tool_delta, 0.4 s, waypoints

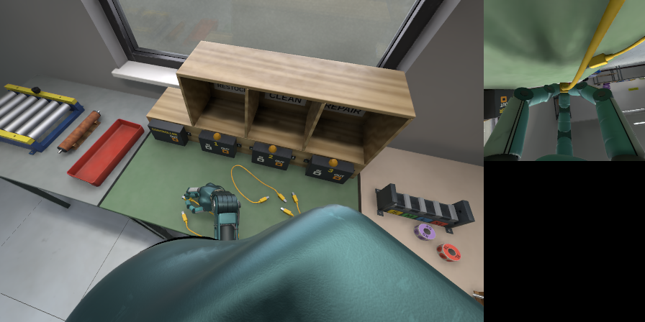R -201 712 291, -82 54 19, -51 -54 -67, 7, tips 0 -16 151, 13 7 151, -4 2 150. Base. Head -43 57. Camera 768, 0 84 54, 100 0 0

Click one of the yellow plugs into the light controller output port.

R449487522491470541494t500510495i488491493m506496497 B500500500
